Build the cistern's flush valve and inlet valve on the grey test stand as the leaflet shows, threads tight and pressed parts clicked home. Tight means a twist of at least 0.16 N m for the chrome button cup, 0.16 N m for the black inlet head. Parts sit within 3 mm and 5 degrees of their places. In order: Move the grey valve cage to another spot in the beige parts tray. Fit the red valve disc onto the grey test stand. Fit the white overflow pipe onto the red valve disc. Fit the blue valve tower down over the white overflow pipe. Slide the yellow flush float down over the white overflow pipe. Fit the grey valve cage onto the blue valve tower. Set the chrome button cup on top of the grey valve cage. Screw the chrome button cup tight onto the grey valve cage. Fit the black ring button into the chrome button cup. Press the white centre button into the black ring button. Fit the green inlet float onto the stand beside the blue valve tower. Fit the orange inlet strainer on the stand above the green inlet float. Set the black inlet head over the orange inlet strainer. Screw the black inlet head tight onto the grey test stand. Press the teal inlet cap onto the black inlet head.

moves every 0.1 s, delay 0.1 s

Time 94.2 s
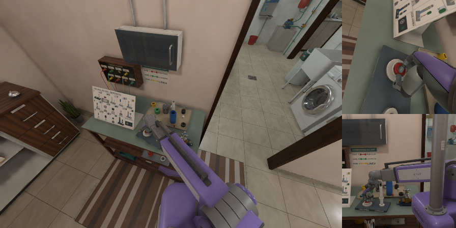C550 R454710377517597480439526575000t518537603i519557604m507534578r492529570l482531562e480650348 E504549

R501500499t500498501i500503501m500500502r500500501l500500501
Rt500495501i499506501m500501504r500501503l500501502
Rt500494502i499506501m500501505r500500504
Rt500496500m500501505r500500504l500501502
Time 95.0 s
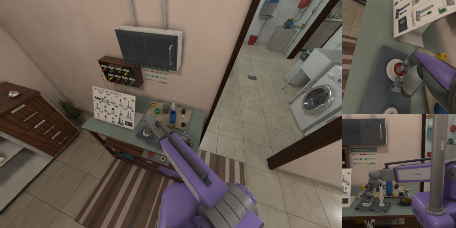C550 R454710377517597480439526575004t518531604i518564605m507536586r492531578l482532570e480650348 E504549

hold
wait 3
R500490500
R500479500m500501501
R501473499
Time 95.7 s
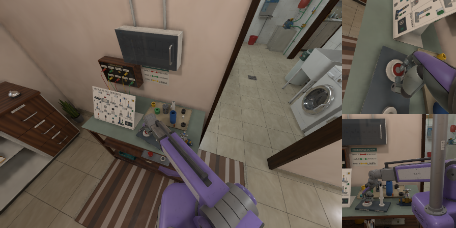C550 R454706377516597480439526575004t518531604i518564605m507536586r492531578l482532570e480647348 E504549

R501474499
R501484500
R501494500
hold
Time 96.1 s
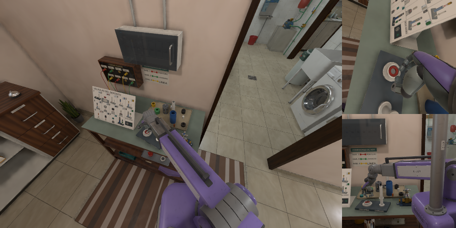C550 R454699377517597480439526575004t518531604i518564605m507537587r492531578l482532570e480641348 E504549

hold
Rt500500501i500501502
Rt500494507i499510510m499505507
Rt500481515i500523515m497525529
Rt498466516i503532511m499547535
Rt500468510i504526504m501556525
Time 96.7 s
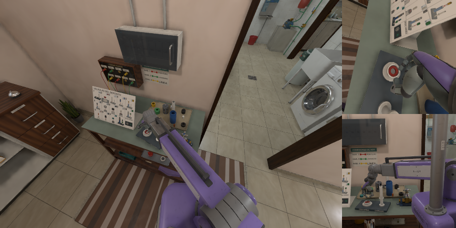C550 R454699377517597480439526575032t518519616i517581618m505550607r492531578l482532570e480641348 E504549

Rt500478503i505514500
Rt500489500i504507499m501525500
Rt498496500
Rt497499500
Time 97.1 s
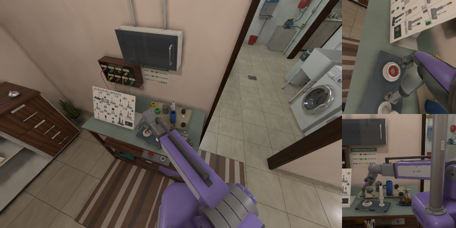C550 R454699377517597480439526575093t517491622i523602620m506602623r492531578l482532570e480641348 E504549

R504497504501501501500t498505500i500498501m500495500
R509491511503503503500t499508500i500494502m500490500
R513486517507504506500t500510500i500492502m500488500
R515485518510505509500t500511500i500490503m500489500
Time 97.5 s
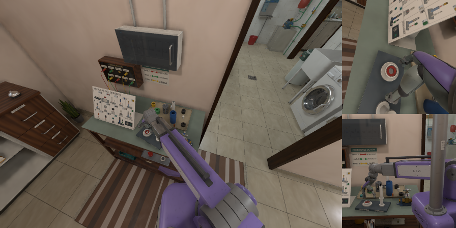C550 R456696380513598482440522577087t515496622i524599621m506597623r492531578l482532570e484639349 E504549

R515487517513505510500t500511500i500490502m500489500
R515488516514505511500t500511500i500492501m500489500
R515489515514506512500t500509500i500492501m500489500
R515488514514506512500t500507500i500491500m500495500
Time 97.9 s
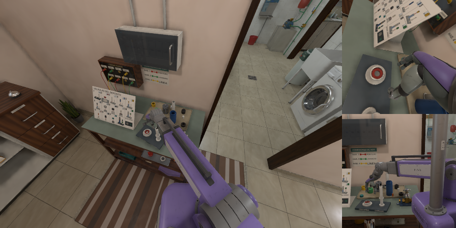C550 R461691388498600499444500583061t515510622i524587623m506583623r492531578l482532570e495639345 E504549

R516487515513507512500t500505500i500495500m500495500
R519486518511509512500t500505500
R522484522507511512500t500499500i500497500
R525482526501512511500t500500499i500496500
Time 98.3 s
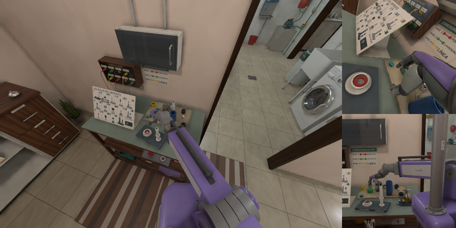C550 R467685396482597516456477587047t515517622i524581623m506577623r492531578l482532570e504640343 E504549

R526480529495514510500t500501500i500496500
R527480529492515508500t500501500i500499500m500499500
R527481528491515506500t500504500i500498500m500497500r500500497l501500498
R528481527491515505500t500501500i500499500m501500500r500501500l500501500
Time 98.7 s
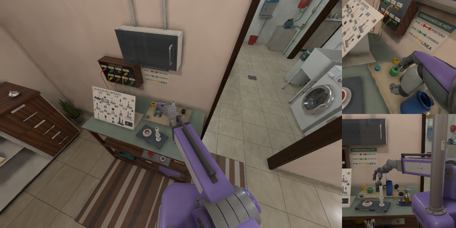C550 R477676408472595514477479595045t515517622i524577623m506576623r492531578l482532570e510633353 E504549

R528481526490515505500t500502500i500498500m500499500r500500499
R529481526489515504500i500501500m500502500r500500501
R532482527490514502500i500501500
R536481529492514502500i500501500
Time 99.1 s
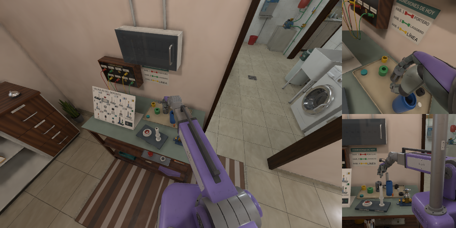C550 R488669419468595506499494600042t516519622i524576623m506576623r492531578l482533570e516624365 E504549

R538482529495512502500
R537486526498510502500
R529495520500507501500
R518507511
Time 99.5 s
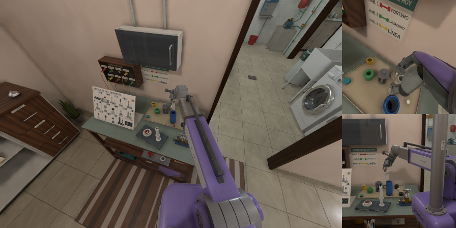C550 R503662430466594505515501599043t516519622i524577623m506577623r492531578l482533570e524618376 E504549

R508511504
hold
R501502499
hold
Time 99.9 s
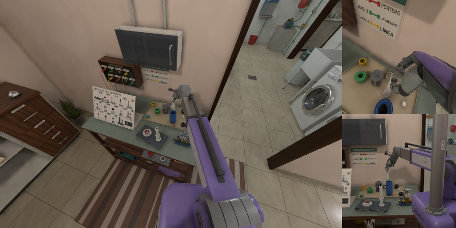C550 R505665432466594506516500599043t516519622i524577623m506577623r492531578l482533570e526621377 E504549

hold
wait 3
R500512499
R500523499
R500526499
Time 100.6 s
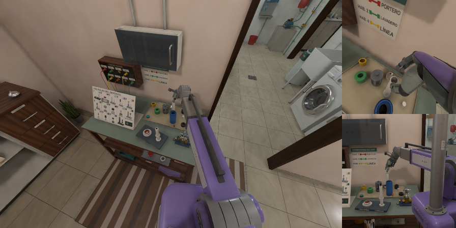C550 R505668432466594505516500599043t516519622i524577623m506577623r492531578l482533570e525625377 E504549

R501521499
R501512499
hold
hold
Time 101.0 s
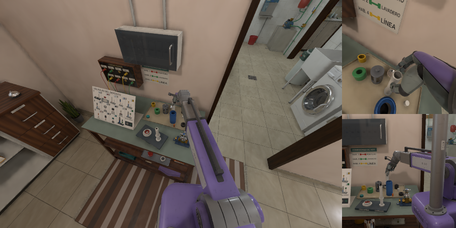C550 R505675432466594506516500599043t516519622i524577623m506577623r492531578l482533570e525629376 E504549

Rt499502500i500498500m500498500
Rt499505500i500495500m500495500
Ri500495500m500495500
Rt500505500i500494500m500495500
Rt500504500i500494500m500495500
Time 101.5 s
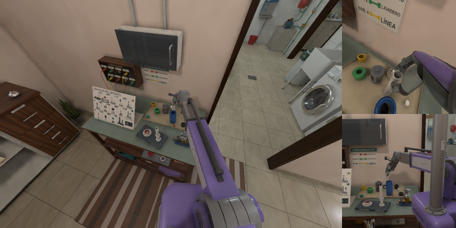C550 R505675432466594506516500599034t515523622i524572623m506572623r492531578l482533570e525629376 E504549

Rt500504500i500494500m500495500
Rt500505500i500494500m500495500
Rt500505500i500494500m500495500
Rt500500499i500498500m500495500
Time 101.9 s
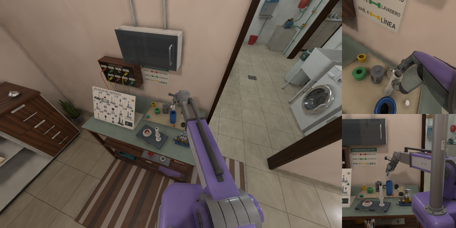C550 R505675432466594506516500599024t515527622i524565623m506566623r492531578l482533570e525629376 E504549

Rt500504498i500498499m500499499
Rt501510497i499496499m500498498r500499497l501499499
Rt502514496i499495499m500497498r500499496l501499496
Rt502512497m500495498r500499496l502499496
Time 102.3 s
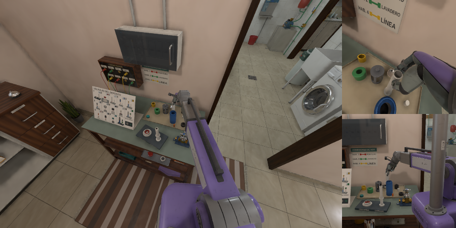C550 R505675432466594506516500599022t515528622i524564623m506565623r492531577l482532569e525629376 E504549

Ri499494499r500499496l502500496
Ri499493498r500499496l502500496
Rt501511497r500499496l501499496
Rr500499496l500499496
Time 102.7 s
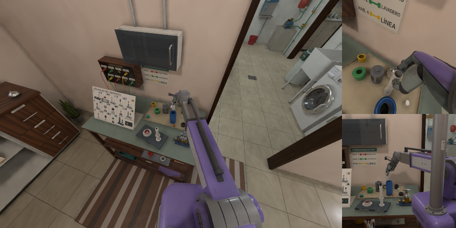C550 R505675432466594506516500599021t515528622i524564623m506565622r492530573l484532563e525629376 E504549

Ri499494499m500494498r500499496l500499496
R501495499t502512497r500499496l500500497
R501485499i499493499r500499496l501500497
R500473498500499501500r500500496
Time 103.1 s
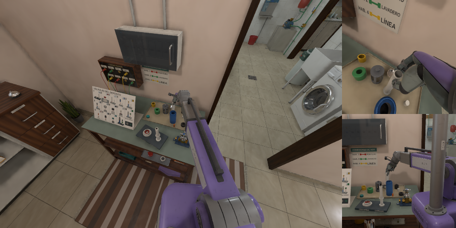C550 R505674432466594506516500599021t515528622i524564623m506565622r492528568l483531559e525627376 E504549

R500462498501498501500
R498454497501496500500
R496449496501494500500t502513496r500500497
R492447495501492500500
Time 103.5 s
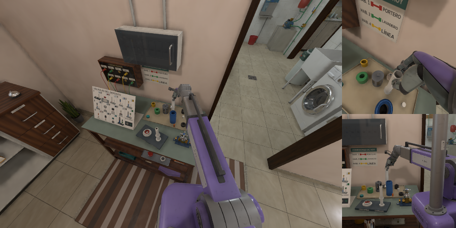C550 R504657431466594505512499599021t515528622i524563623m506565622r492528566l484531557e526613376 E504549

R489448492500491501500
R483452489499490500500
R478455485499489500500
R471462479499488500500
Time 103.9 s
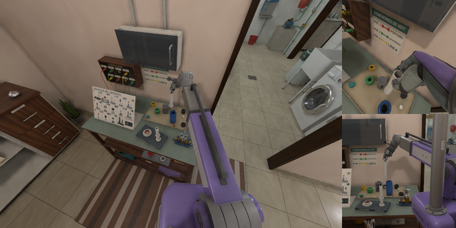C550 R498637428466594501499499600021t515528622i524563623m506565622r492528565l484531556e523595375 E504549

R466472474499487501500
R461484469500486501500
R460497467500487501500
R460507465500487501500
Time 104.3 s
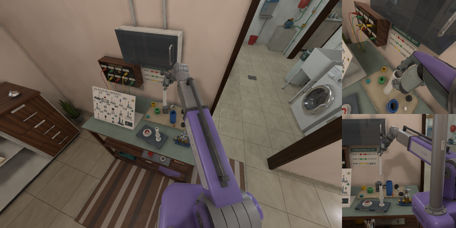C550 R484626417466594494481499598021t515528622i524563623m506565622r492528565l484531556e514589368 E504549

R462515465499487501500
R464522465499487501500
R467526465500488500500
R470530466500489500500
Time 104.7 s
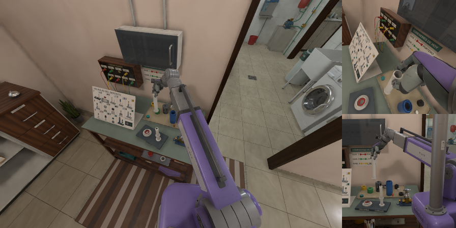C550 R468633402468594488464500593021t515528622i524563623m506565622r492528565l484531556e505596360 E504549

R472532467500490501500
R474536467499491501500
R477537468499492501500
R480537472500494500500
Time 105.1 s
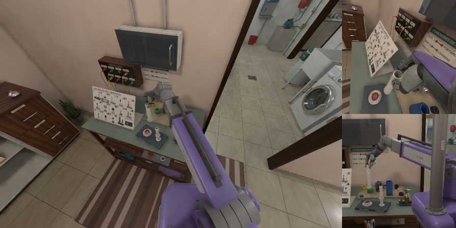C550 R457647389470594483452500588021t515528622i524563623m506565622r492528565l484531556e499608351 E504549

R484535476500495500500
R489531483
R495524491
R499515497
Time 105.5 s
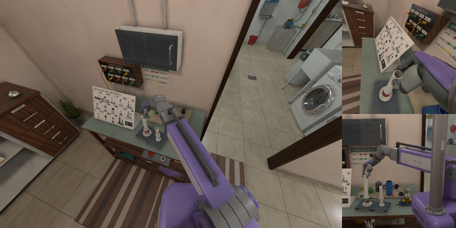C550 R451660380471594482447500585021t515528622i524563623m506565622r492528565l484531556e496618345 E504549

R501507499500499500500
hold
hold
R501500499
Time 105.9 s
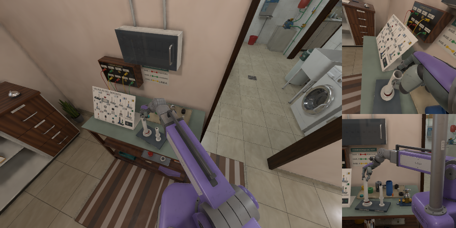C550 R451663380471594481446500584021t515528622i524563623m506565622r492528565l484531556e496619345 E504549

hold
hold
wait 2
R501501500t503514496m500496499r499501498
R501503500500500498500
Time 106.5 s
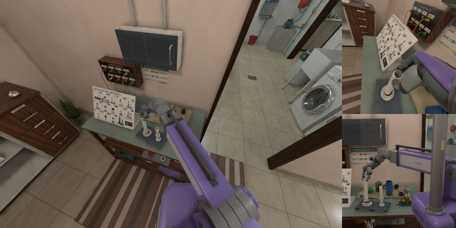C550 R451663380471594481446500584021t515528622i524563623m506565622r492528565l484531556e495619345 E504549

R501505500
R501506499
R501506499
R501506499
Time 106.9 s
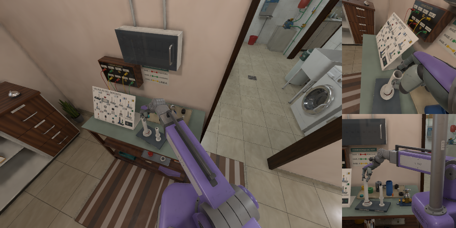C550 R451665380473594481446501584021t515528622i524563623m506565623r492529564l484531556e495621345 E504549

R501507499
R501507499
R501499500
hold
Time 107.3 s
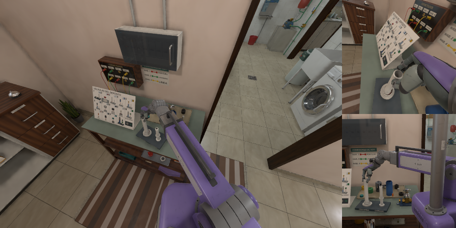C550 R451666380472594481446501584021t516528622i524564623m507565623r492529564l484531556e495621346 E504549

hold
R501501499
hold
hold
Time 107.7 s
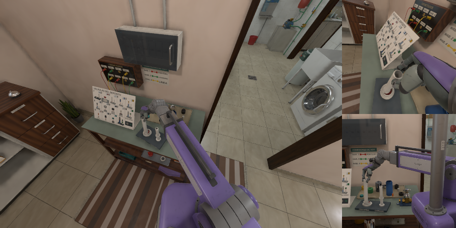C550 R451666380473594481446501584021t516528622i524564623m507565623r492529564l484531556e495621345 E504549

R501501499
R501504499
R501506500
R501500500
hold
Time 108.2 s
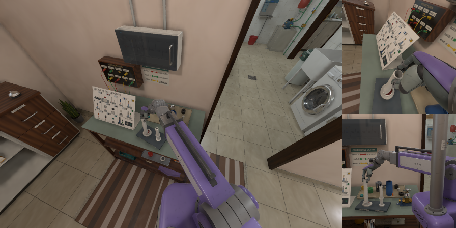C550 R451666380472594481446501584021t516528622i524564623m507565623r492529564l484531556e495622346 E504549

hold
hold
hold
hold
R501498499
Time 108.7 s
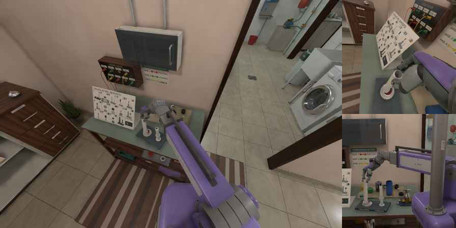C550 R451666380473594481446501584021t516528622i524564623m507565623r492529564l484531556e495621346 E504549

R501496499t501513496l500500501
hold
R501499500
hold
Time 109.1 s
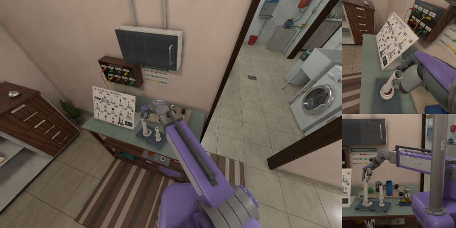C550 R451665380473594481446501584021t515528622i524563623m507565623r492529564l483531556e495620345 E504549

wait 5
R500501499501500498500
R500502498502500494500
R500504498502500493500
R501505499
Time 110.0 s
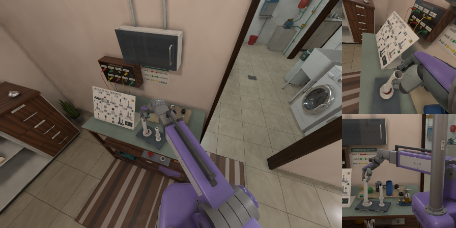C550 R451665379477596483446502584021t515528622i524563623m507565623r492529564l483531556e492620345 E504549

R501506500
R501506499
R501505499
R501500499
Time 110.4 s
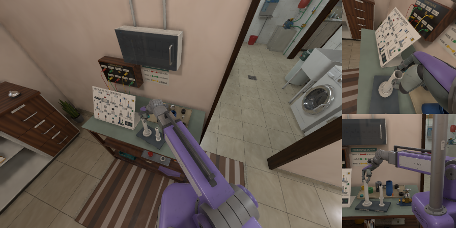C550 R451667379479596483446503584021t515528622i524563623m507565623r492529564l483531556e492621344 E504549

hold
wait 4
Rt502512496
Rt501506498i499497499m500498499r500500499
Rt500499500i500501500m500501500r500500499l500500499
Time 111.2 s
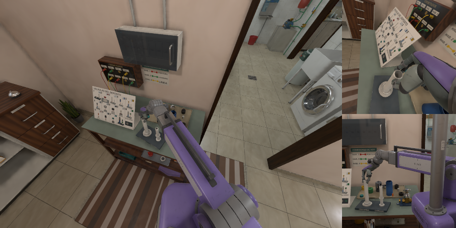C550 R451667379479596483446503584021t515528622i524564623m507565623r492529564l483531556e492621344 E504549

Rr499500500l500500499
Rm500501500r499500500l500500501
Rt500499500i500501500m500501500r500500501l500500501
Ri500502500m500502500r501500500
Rt500495500i500506500m500505500r500500501l501500502
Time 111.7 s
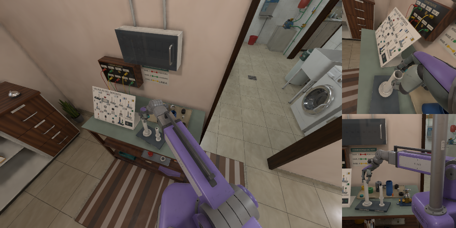C550 R451667379479596483446503584026t515526622i524566623m507567623r492529565l482531556e492621344 E504549

Rt500493500i500509500m500507500r500501505l500501505
Rt500496500m500505500r500501506l500500506
Ri499503500l500501510
Rr500501503l500501506
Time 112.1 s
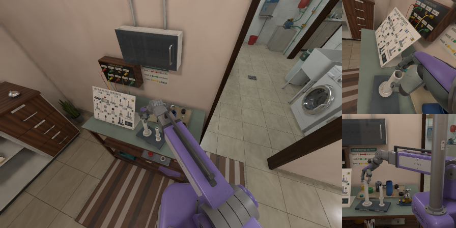C550 R451667379479596483446503584038t515521622i524574623m507574623r492529571l482531563e492621344 E504549

Rr499501503l500502504
Rr499501503l500501502
Rr499501503l500501502
Rr500501503
Rl500500502
Rr500500502
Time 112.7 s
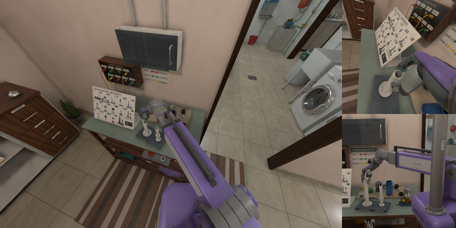C550 R451667379479596483446503584038t515521622i523574623m507574623r491531577l481532568e492621344 E504549

R501498500l501500503
R501487500
R504477502500501500500t500499500i500501500m500502500
R515477512501504502500t500495500i500505500m500505500
R528485522501507503500t500492500i500508500m500508500
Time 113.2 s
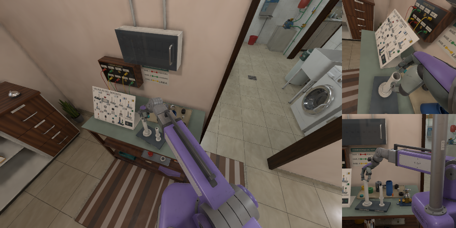C550 R452661380479596484447503585039t515521622i523574623m507575623r491531579l482532570e494615346 E504549

R538496529499511503500t500489500i500510500m500510500
R541504531498515503500t500489500i500511500m500511500
R541509529498517504500t500490500i500510499m500510500
R539510526499518505500
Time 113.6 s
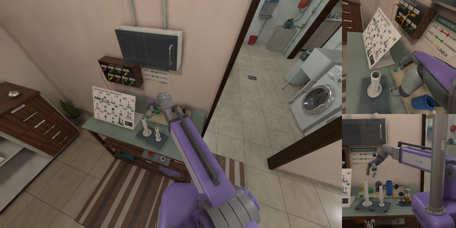C550 R466659393472595486462502593064t515508622i524587623m507587623r491531579l482532570e505616352 E504549

R538512523500518505500
R538513521500519504500
R538513520500518504500
R540515520501518505500
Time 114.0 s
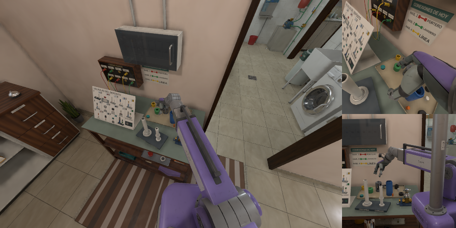C550 R481664402462592493487502599073t515504622i524592622m507592623r491531579l482532570e516621355 E504549

R543518520501518505500
R544520519501517504500
R541522516501513502500
R534524513501509501500
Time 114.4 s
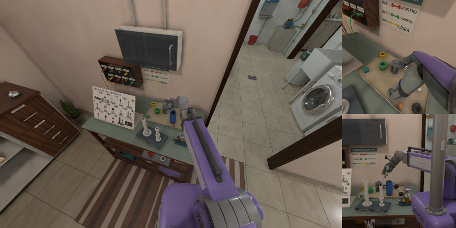C550 R497671411456590504510501599073t515504622i524592622m507592623r491531579l482532570e526629357 E504549

R522523508501505501500
R510520503
R503512499
hold
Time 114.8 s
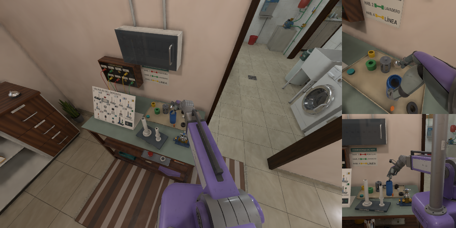C550 R505679415455589507516500599073t515504622i524592622m507592623r491531579l482532570e530635358 E504549

R501501499
hold
hold
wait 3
R501511499
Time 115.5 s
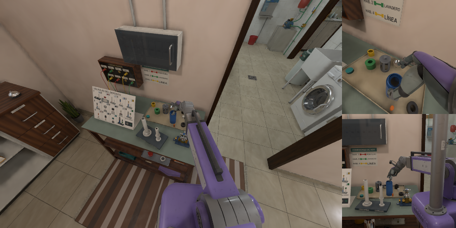C550 R505680415455589507516500599073t515504622i524592622m507592623r491531579l482532570e530636358 E504549

R500522499
R500526500
R500521500
R501512499
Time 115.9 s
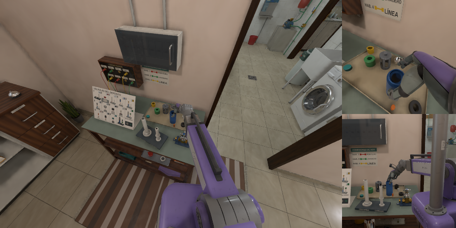C550 R505689415455589507516500599073t515504622i524592622m507592623r491531579l482532570e530643359 E504549

hold
R501501499
Rt500502500i500498500m500499500
Rt500506500i500495501m500495500
Rt500505500
Ri500494500m500495500
